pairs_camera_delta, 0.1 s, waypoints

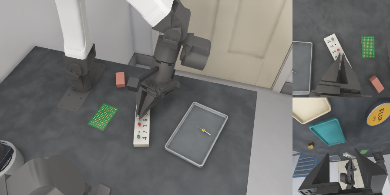R -117 214 473, 34 15 93, -88 -31 37, 75. L -16 41 665, -24 85 46, -77 -46 44, 7. Camera 579, -5 -64 -77

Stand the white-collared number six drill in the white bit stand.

R: position x=+0 y=+0 z=+0 | L: position x=+0 y=+0 z=+0 rotation rx=+0.0 ry=+0.4 rz=-0.6 grip=-7
